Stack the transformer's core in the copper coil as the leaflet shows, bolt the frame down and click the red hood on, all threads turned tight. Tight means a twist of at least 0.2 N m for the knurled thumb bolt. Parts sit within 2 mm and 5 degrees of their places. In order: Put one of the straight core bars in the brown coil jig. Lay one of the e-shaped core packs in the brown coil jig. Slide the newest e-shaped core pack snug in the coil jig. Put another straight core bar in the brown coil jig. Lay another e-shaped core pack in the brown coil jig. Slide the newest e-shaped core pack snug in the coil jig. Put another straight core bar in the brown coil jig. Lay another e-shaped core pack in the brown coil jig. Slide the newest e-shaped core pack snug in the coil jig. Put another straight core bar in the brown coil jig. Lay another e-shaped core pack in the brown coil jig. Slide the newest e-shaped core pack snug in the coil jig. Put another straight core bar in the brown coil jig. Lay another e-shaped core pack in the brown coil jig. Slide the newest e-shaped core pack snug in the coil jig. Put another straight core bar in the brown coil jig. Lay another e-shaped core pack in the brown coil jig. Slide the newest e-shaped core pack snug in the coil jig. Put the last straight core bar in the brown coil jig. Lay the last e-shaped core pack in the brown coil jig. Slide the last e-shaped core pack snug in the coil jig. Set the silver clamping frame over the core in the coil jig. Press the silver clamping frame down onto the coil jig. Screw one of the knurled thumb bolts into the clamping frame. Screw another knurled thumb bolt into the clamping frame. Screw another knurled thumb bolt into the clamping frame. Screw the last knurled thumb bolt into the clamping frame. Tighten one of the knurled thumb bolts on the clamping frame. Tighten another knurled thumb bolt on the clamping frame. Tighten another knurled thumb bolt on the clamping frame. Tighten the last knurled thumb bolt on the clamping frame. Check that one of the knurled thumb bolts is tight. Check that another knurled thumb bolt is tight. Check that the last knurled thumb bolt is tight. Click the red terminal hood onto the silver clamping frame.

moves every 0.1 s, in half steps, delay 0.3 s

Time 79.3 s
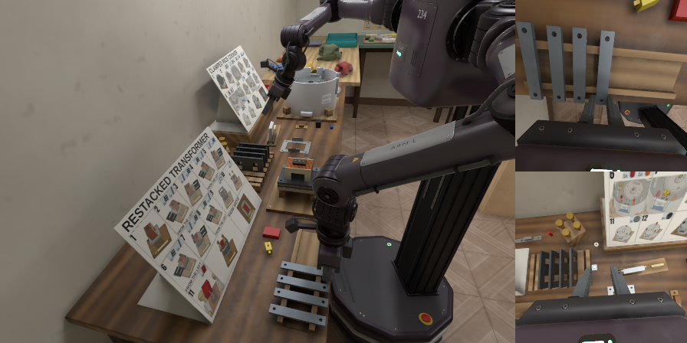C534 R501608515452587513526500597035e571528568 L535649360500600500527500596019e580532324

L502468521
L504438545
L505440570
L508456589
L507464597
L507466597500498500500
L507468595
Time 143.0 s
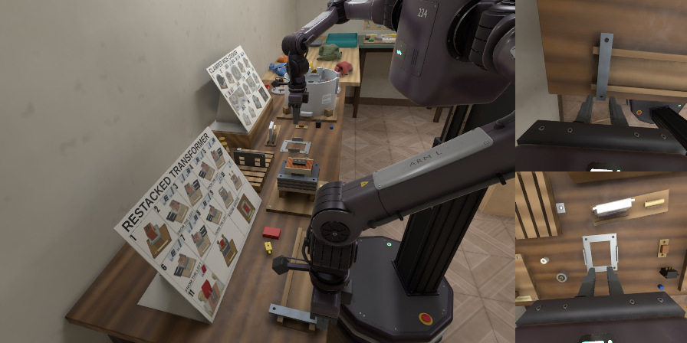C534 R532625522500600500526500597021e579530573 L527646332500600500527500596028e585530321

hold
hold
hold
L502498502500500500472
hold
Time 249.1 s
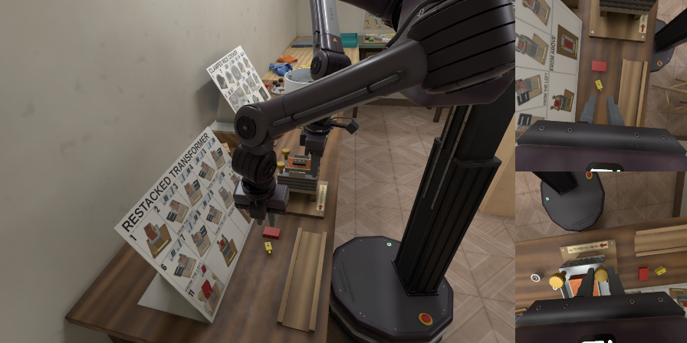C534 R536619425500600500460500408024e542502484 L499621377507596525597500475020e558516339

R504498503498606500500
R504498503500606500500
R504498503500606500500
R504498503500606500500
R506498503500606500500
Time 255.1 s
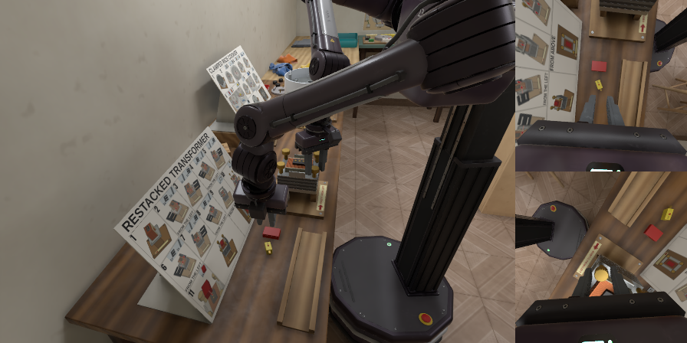C534 R536619425500600500413500451034e540504485 L500621377507596525597500475020e558516339

R504498501500400500500
R504498503500438500500
hold
hold
hold
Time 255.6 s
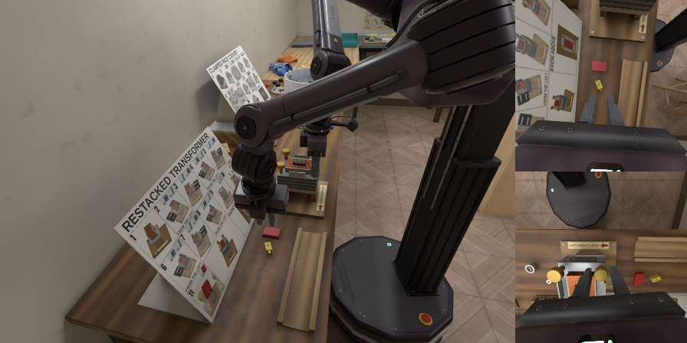C534 R536619425500600500489500401034e543499482 L500621377507596525597500475020e558516339

hold
R502498500500500500483
hold
hold
hold
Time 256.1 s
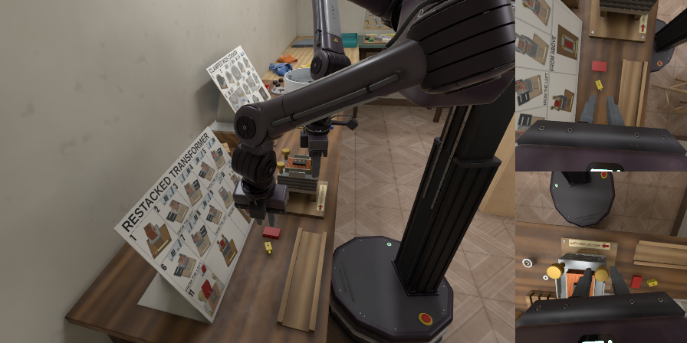C534 R535619425500600500492500400034e544498482 L499621377507597525597500475020e558516339

hold
hold
R502500500498508502500
R502500500498544502500
R502500500500584500500
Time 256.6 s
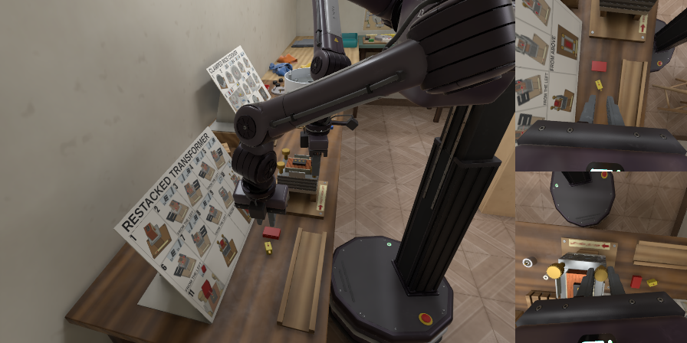C534 R536619425500600501492501400024e544498481 L499621377507597525597500475020e558516339

R502500502500604500500
R502500502500606500500
R502500502500606500500
R502500502498608500500
R504500503498606500500
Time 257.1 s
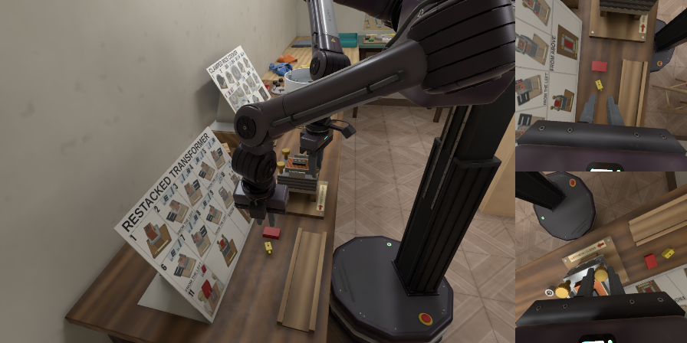C534 R535619425500600501434500425024e541503485 L499621377507596525597500475020e558516339

R504500503500606500500
R504500503500606500500
R504500503500606500500
R504500503500606500500
R506500503500606500500
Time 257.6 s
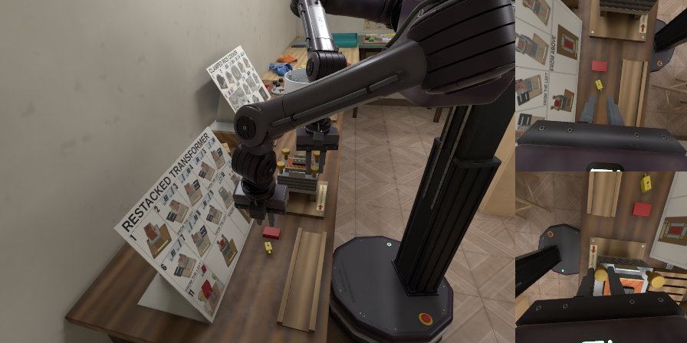C534 R535619425500600500401500516024e537513490 L499621377507596525597500475020e558516339

R506500503500606500500e500510498
R506500503500606500500e501498496
R506500501500606500500e501496494
R506500501500606500500
R506500501500606500500e501504496
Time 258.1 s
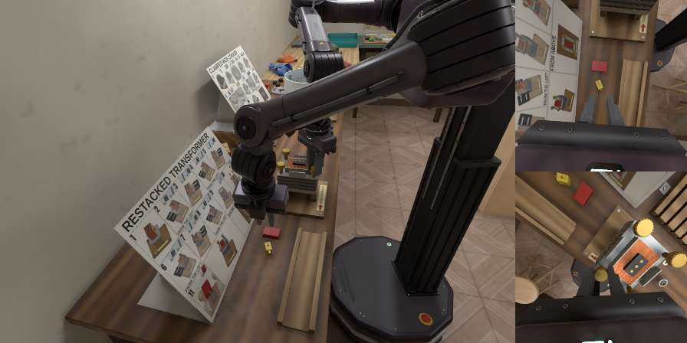C534 R535619425500600500461500592024e536521493 L499621377507597525597500474020e559516339

R506500501500606500500e501492492
R506500501500606500500e501498494
R506500501500606500500e501502496
R506500501500606500500e498508502
R504500499498606500500e501498496
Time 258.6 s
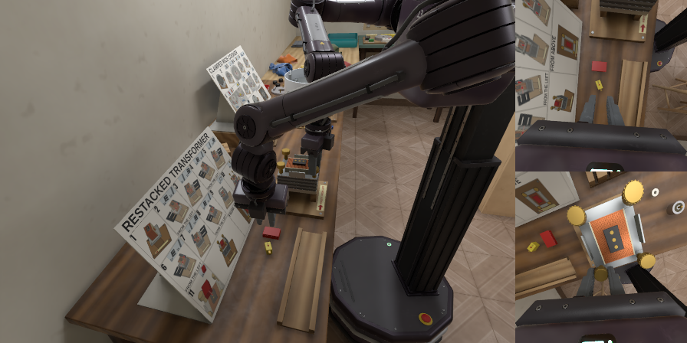C534 R535619426500600500558500581024e536520493 L499621377507596525597500475020e559516339

R504500499498606500500
R504500499500606500500e501502496
R504500499500606500500
R504500499498606500500e500500498
R504500499498606500500
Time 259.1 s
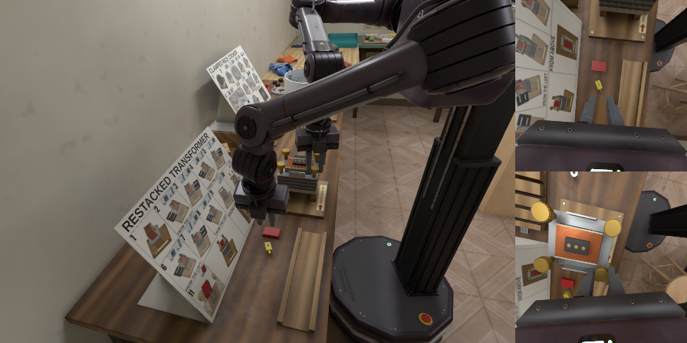C534 R535619426500600500600500493024e536521493 L500621377507597525597500475020e559516339

R502500500500600500500e497520506
R502500500500562500500
R502500500500522500500
hold
hold
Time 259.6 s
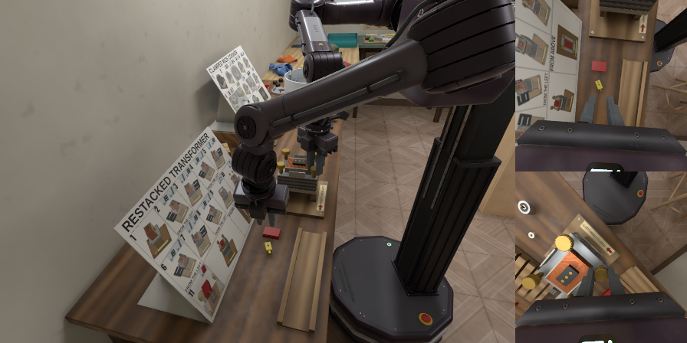C534 R535619426500600500553500415024e535523494 L499621377507596525597500475020e558516339

R502500500500498500510
R502500500500498500509
hold
hold
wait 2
R504496503500492502500
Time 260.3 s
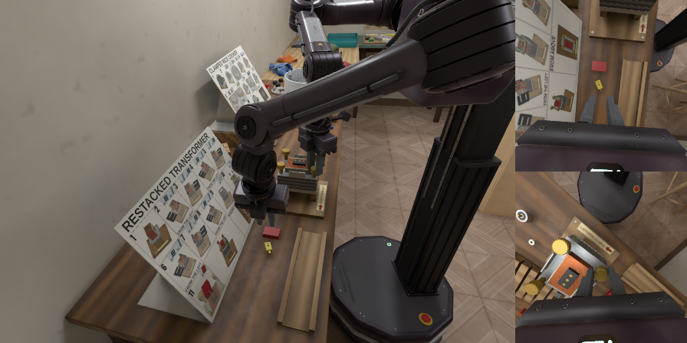C534 R536619425500600500549500413032e535524494 L499621377507597525597500475020e558516339

R504496503498454502500
R502498502498414500500
R502500502500398500500e505468485
R502500502500396500500
R502498502500394500500
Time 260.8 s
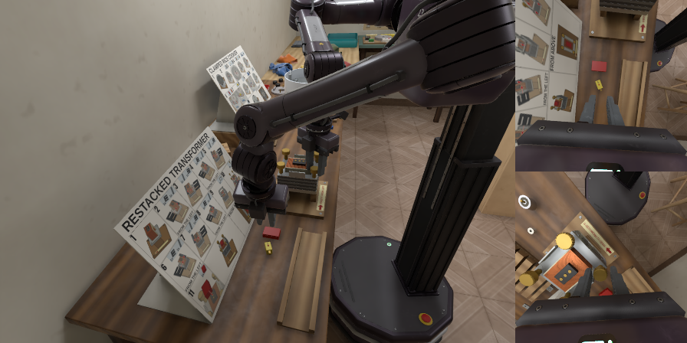C534 R536619425500600500569500428033e535523494 L499621377507597525597500475020e558516339

R502498502500394500500e507468485
R502498502500394500500
R502498502500394500500e512464480
R502498500500394500500
R504498501500392500500
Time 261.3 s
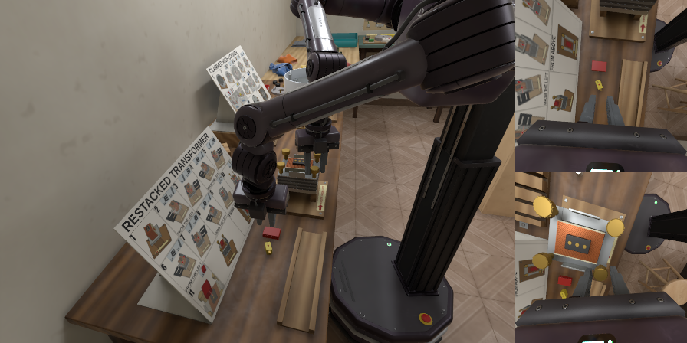C534 R535619425500600500598500519033e537514491 L499621377507596525597500475020e558516339

R504498503498394500500
R501498504498394500500e506486491
R500498502500394502500e501500496
R502500502500394502500e498508500
R504500503500394500500e501502496
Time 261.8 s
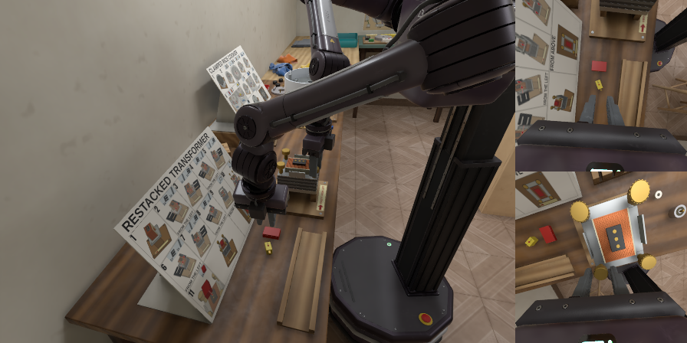C534 R536619425500600500535500594033e540505486 L500621377507596525597500475020e558516339

R502498502500394500500e500500498
R502498500500394500500e498504500
R502498502500394500500e498506500
R502498502500394500500e500502498
R502500502500394500500e500502498
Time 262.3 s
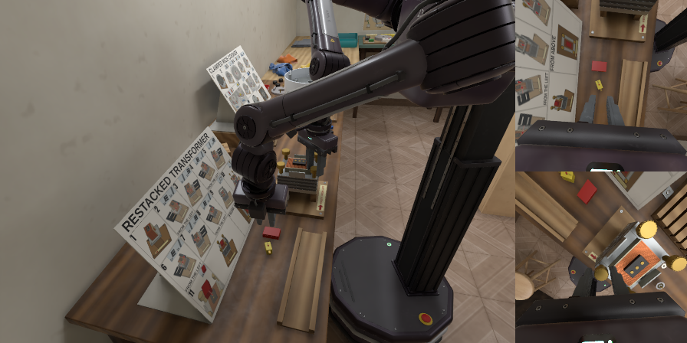C534 R535619425500600500439500579033e541504485 L499621377507596525597500475020e558516339

R504500503500394500500e500500498
R504498503500394500500e501500496
R502498502500392500500e498506502
R502498500500394500500e498506498
R502500500500394500500e501500496
